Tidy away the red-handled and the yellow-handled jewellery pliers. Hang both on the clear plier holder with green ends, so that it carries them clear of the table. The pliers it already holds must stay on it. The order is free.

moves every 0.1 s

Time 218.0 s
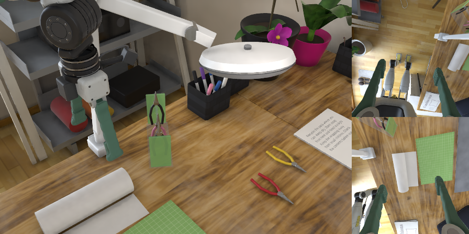C539 R461625383500600500565500424124e421524327 L382585477500600500565500424124e325504521

hold
R500502500 L500502500
R500507500e501507500 L500507500e501507501
R500514500e502515500 L500513500e502514502
R500519500e502521499 L500518500e502519503
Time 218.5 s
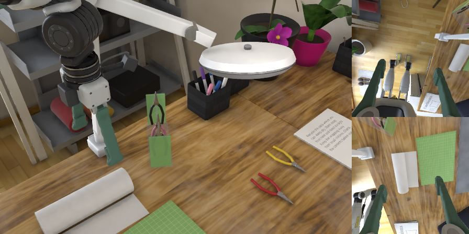C539 R461629383500600500565500424124e421527327 L382590477500600500565500424124e325507522

R500522500500500500500e502523499 L501522500e503521504
R499525499e503524500 L500525500e504522504
R500524500e503523500 L500524500e503521504
R500521500e502523500 L500521501e503520503
R500520500500500500500e502522499 L500520501e502520503
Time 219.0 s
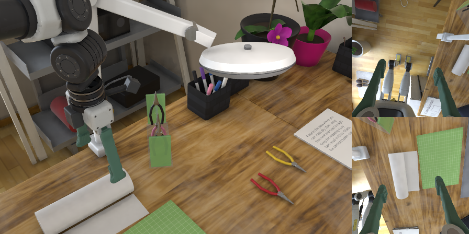C539 R461642383500600500565500424124e422540327 L382602477500600500565500424124e327519524

R500518500e502521500 L500519500e502519502
R500519500e502521500 L500519500e502519502
R501520500e502522499 L500520500e503520503
R500519500e502521499 L500519500e503519503
R500517500e501519499 L500517500e502517502
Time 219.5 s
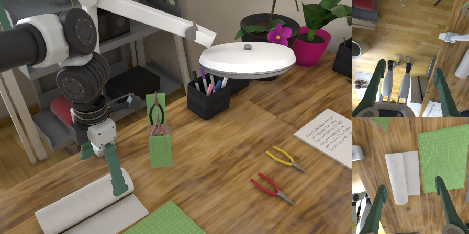C539 R461653383500600500565500424124e423551326 L382613477500600500565500424124e329530525

R500518500e501520500 L500518500e502518502
R500521500e502523499 L500520500e503520503
R500521500e502523499 L500521500e503520503
R500519500e501522499 L500519500e503519503
R500518500e501522499 L500519500e503519503
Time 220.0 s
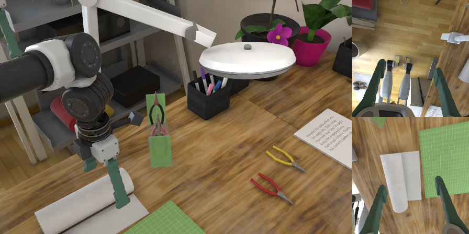C539 R461663383500600500565500424124e424563326 L382624477500600500565500424124e330540527

R500518500e501522499 L500518500e502518502
R500515500e500521498 L500515500e501517501
R500509500e499516498 L500509499e500512500
Re499505499 L499502499
hold
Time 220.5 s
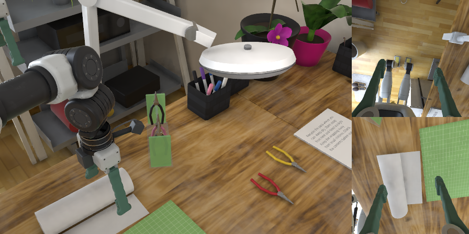C539 R461668383500600500565500424124e424572325 L382629477500600500565500424124e330547527

R500500500500500500500
hold
hold
R508501502501501499477e500494504
R517501505502502498460e500485509
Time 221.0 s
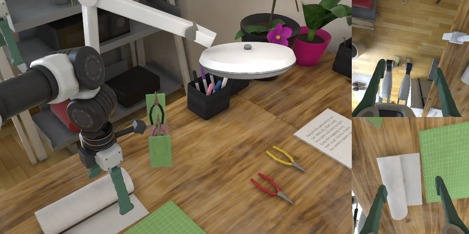C539 R464669384501600501565500424124e424571325 L382629477500600500565500424124e330547527

R530501508503503497460e503478518
R542501512504504496460e508485521
R549502513504504496460e514496522
R552504514505504496460e517502522
R553506514505505495460
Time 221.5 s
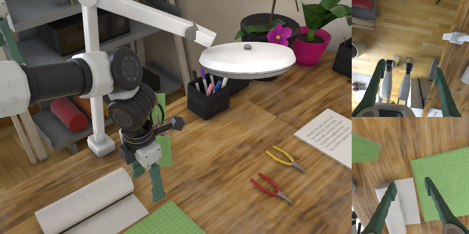C539 R488670390507600508559502419067e430565338 L382629477500600500565500424124e330547527

R553507513504505495460 L500501500
R553507513504504494460
R553508513504504494465
R553509512504504494500 L500500500
R553510512504504493492
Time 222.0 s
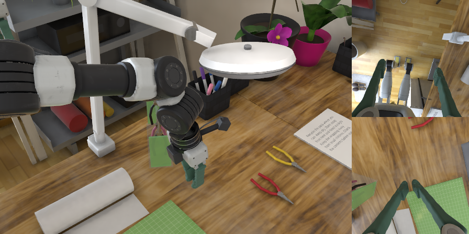C539 R517675397516598513553503415007e440569354 L382629477500600500565500424124e331547527

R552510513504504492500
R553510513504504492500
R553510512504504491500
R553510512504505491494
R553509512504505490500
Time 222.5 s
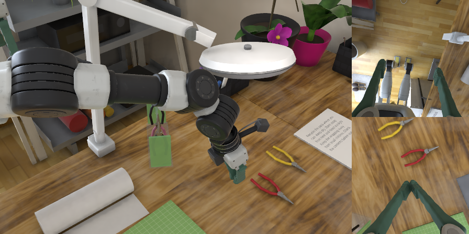C539 R545680404530594518546502411000e449582370 L382629477500600500565500424124e330547528

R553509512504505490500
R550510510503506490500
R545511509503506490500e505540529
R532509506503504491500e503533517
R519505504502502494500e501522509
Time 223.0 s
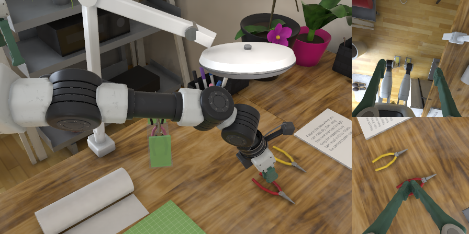C539 R567685409544587519539500408000e453603387 L382629477500600500565500424124e331547527

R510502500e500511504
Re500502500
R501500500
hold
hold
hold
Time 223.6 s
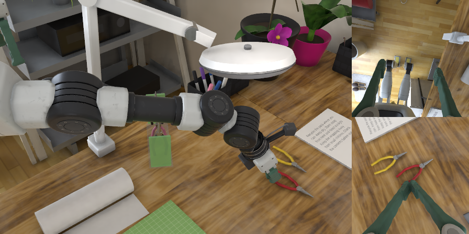C539 R568686409546587519539500408000e453606388 L382629477500600500565500424124e330547528

hold
R504500501501501497510
R509500502502502495507
R515500503502504492500
R520500503502505489500
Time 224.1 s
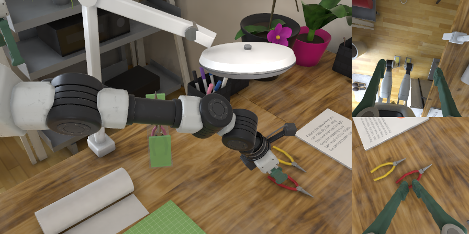C539 R573686410555581519535499406007e453606388 L382629477500600500565500424124e330547528

R522500504503505488500
R521500503503505488500
R517500504502503490500
R511500502502502493500
R506500501501501496500
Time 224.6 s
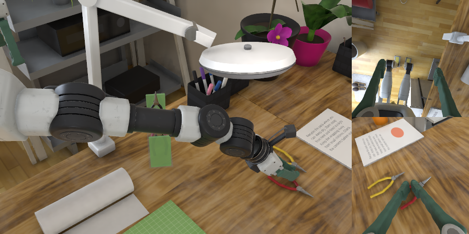C539 R582686412569570519528497404004e453612388 L382629477500600500565500424124e331547528

hold
hold
hold
R500502500
R499504500
R499505501
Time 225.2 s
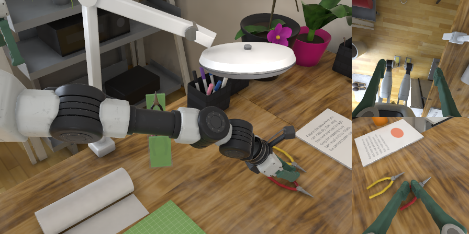C539 R582687412569570518528497404004e453613389 L382629477500600500565500424124e330547528

R499505500
R499506500
R500506500
R500506501
R500504500
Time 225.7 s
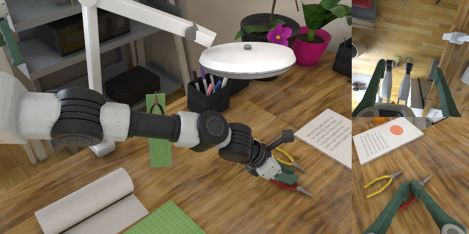C539 R582690412569570518528497404004e453615389 L382629477500600500565500424124e330547528

R500503500
R500502500
R500503501
R501502500
R500502500
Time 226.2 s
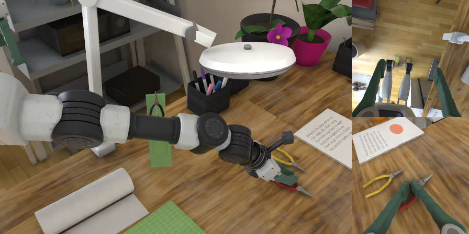C539 R582691412569570518528497404004e453618390 L382629477500600500565500424124e331547528

R500502500
R500502500
R500503500
R500503500
R500502500
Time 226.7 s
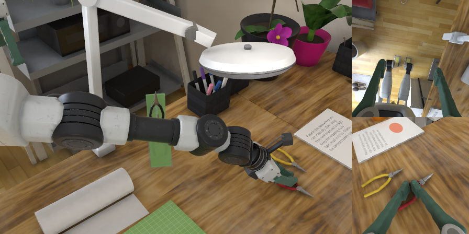C539 R582692412569570518528497404004e452619391 L382629477500600500565500424124e330547528

R500502500
hold
hold
R499502500
R496502499
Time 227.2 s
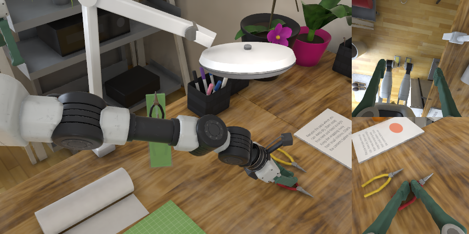C539 R582692412569570518528497404004e452619390 L382629477500600500565500424124e331547528

R491502497
R484502495
R479502493
R477502494500499501500
R477502494
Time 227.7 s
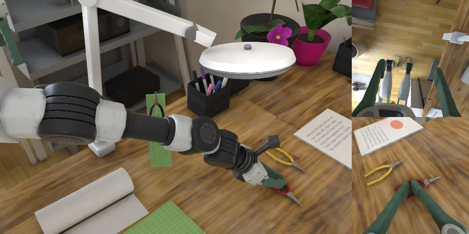C539 R573692410570569519529497404004e453604378 L382629477500600500565500424124e330547528

R476502493499499501500
R475502492499498502500
R473502492
R471501491500499501500
R471501492
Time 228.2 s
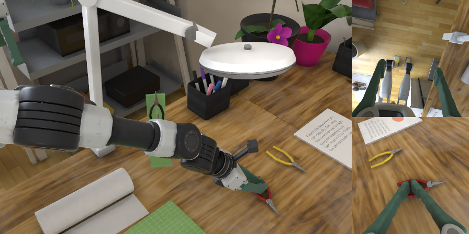C539 R558692406569570520530497405004e450595363 L382629477500600500565500424124e331547528

R471502492500499501500
R471502492500498500500
R470502491
R470502491
R471501491499499502500
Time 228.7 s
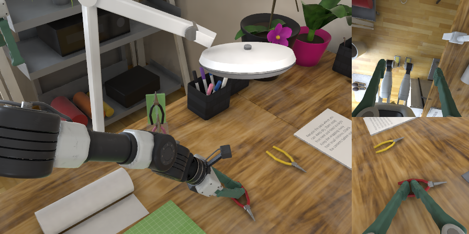C539 R544692402569569521532497405004e444591347 L382629477500600500565500424124e330547528

R471501491499498502500
R471501492
R470501492500499501500
R471501492
R473502492500499501500
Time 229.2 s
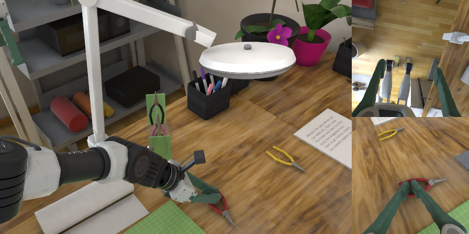C539 R527692398568569522534497406004e436595331 L382629477500600500565500424124e330547528

R478501493
R484501495499499501500
R490501497
hold
hold
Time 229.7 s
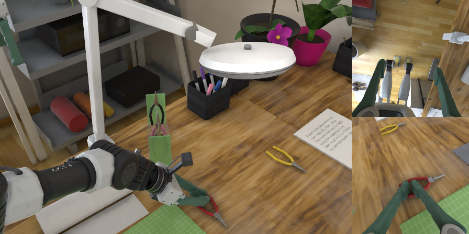C539 R521692396567570523535497406004e430601323 L382629477500600500565500424124e330547528

hold
R499501498500497500500
R497501498500494500500
R495501497500489500500
R493501496500485500500e474550478
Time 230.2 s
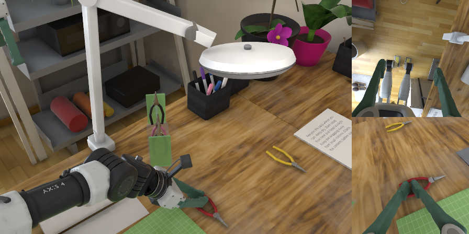C539 R519692396564570531547497412004e425611317 L382629477500600500565500424124e331547528

R493501496500484500500e477541484
R493501495500484500500e482526489
R494501496500487500500
R496501496500491500500
R498501498500495500500
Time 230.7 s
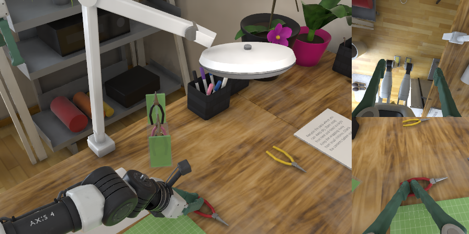C539 R516692394555570545566497425004e416624311 L382629477500600500565500424124e331547528

hold
hold
R500497499
R501492499500501500511
R504486498499504502500
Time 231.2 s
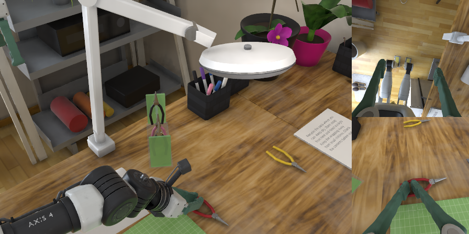C539 R516690394555571545565497424007e416624311 L382629477500600500565500424124e331547528

R506483495497508505521
R510484491496513510500
R514488485495517514511
R517489480494520516500e534437531
R517491479495522518507
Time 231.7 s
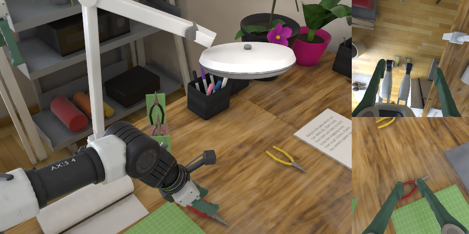C539 R522683386547585524541503409038e428603320 L382629477500600500565500424124e331547527

R514494482496523517500
R512494484496524515500
R509497487496525514500
R507499492497526513500
R504501496498526512500
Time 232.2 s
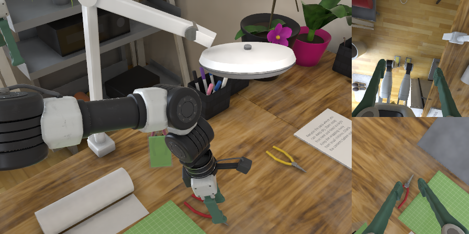C539 R528681379527596501494503400040e442584346 L382629477500600500565500424124e331547527

R503503499498526511500
R503505502500527510500
R502507505501527509500
R501509506502525508500
R502511507504523507500
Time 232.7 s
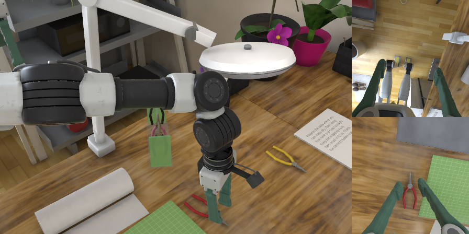C539 R529685381508600495447500415040e451589372 L382629477500600500565500424124e331547527

R502510505504518506500
R501508503503512504500
R501504501501506501500
R501501499500502500500
hold
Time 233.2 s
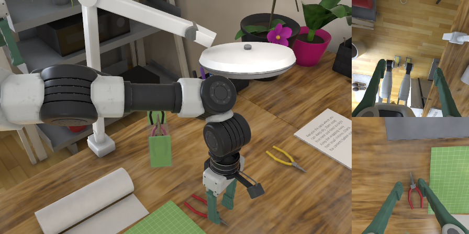C539 R529687382502600498434500425040e453597383 L382629477500600500565500424124e330547528

R500500500500500500500
R500500500500500500490
R500502499
R499504499
R499505499
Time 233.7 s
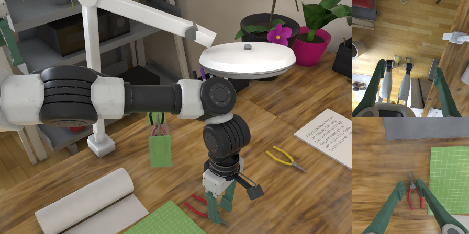C539 R529689382502600498434500425030e453598383 L382629477500600500565500424124e330547528

R499505499500499500500
R498506499
R499506499
R500505499
R500505501
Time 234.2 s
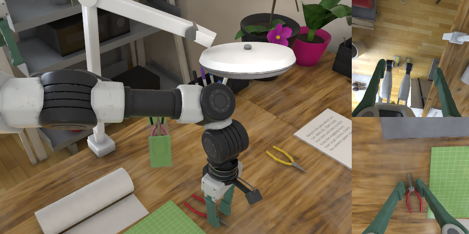C539 R529692381502600498434500425030e453599381 L382629477500600500565500424124e330547528

R500505501
R500503500
R500502500
R500502500
R500502500
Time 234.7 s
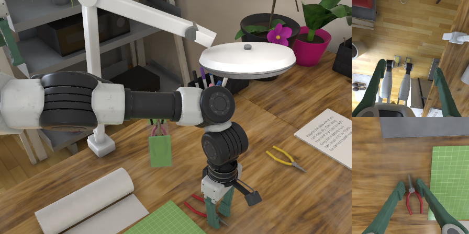C539 R529693382502600498434500425030e453600381 L382629477500600500565500424124e330547528

R500502500
R500503500
R500503500
R500503500
R500504500
R500505500
R500501500
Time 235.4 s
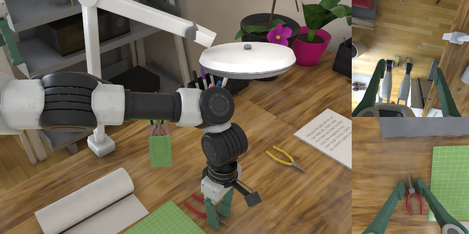C539 R529694382502600498434500425030e453600381 L382629477500600500565500424124e330547528

hold
hold
hold
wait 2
R500501500500500500490
R500501500500500500490
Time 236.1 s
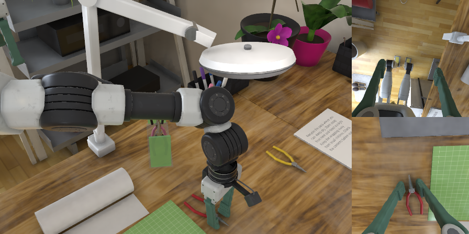C539 R529694382502600498434500425029e453600381 L382629477500600500565500424124e330547528

R500501500500500500490
R500500500500500500495
hold
hold
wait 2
R500497500
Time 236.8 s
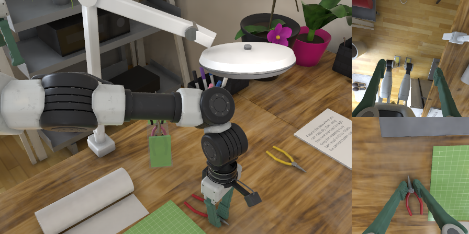C539 R529694382502600498434500425016e453600381 L382629477500600500565500424124e330547528

R499493500
R498487501
R497483503
R495481505
R493481506
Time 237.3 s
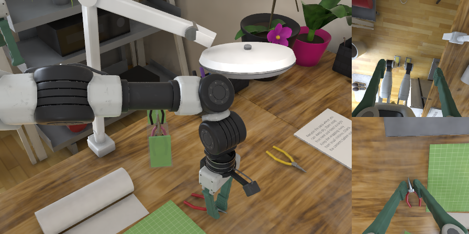C539 R527686383502600498434500425016e452594379 L382629477500600500565500424124e331547528

R492482506
R492483507
R491486506
R492489506
R494493505
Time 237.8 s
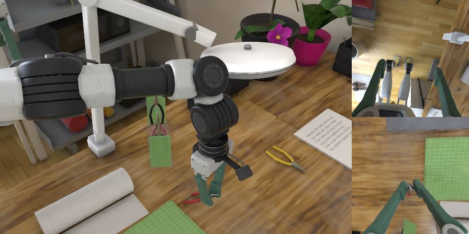C539 R523678387503600498434500425016e451587373 L382629477500600500565500424124e331547528

R497496503
R498499501
hold
hold
R500500500500500500492
R500500500500500500492
